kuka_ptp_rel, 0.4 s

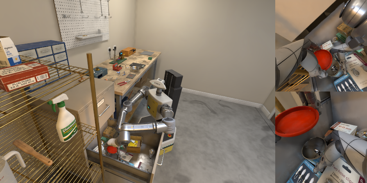R joints 93 -9 -71 36 -134 48 -58, 707 381 496, 21 73 -66, 91 -39 -14, 100, tips 9 -8 134, 25 106 137, 7 110 135, -11 110 131. L joints 104 77 -101 82 132 -54 -35, 711 393 628, 1 1 -100, -66 76 0, 81, tips 11 -5 134, 25 -105 136, 7 -99 135, -12 -99 131. Torso joints 215. Camera 886 1086 1578, -40 -77 -49, -90 42 6

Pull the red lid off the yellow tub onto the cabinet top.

R: PTP_REL {A1 0.11, A2 0.12, A3 0.01, A4 0.23, A5 0.10, A6 0.19, A7 0.04}
R: GRIP(99.5)
L: PTP_REL {A1 -0.28, A2 0.03, A3 0.73, A4 -0.11, A5 -0.36, A6 -0.44, A7 0.29}
L: GRIP(65.6)
L: SET_thumb({thumb_x 0.0, thumb_y -1.0, thumb_z -1.0})
L: SET_index({index_x -0.3, index_y 1.4, index_z -1.0})
L: SET_ring({ring_x 0.0, ring_y -0.6, ring_z 0.0})
SET_torso({t1 39.1})
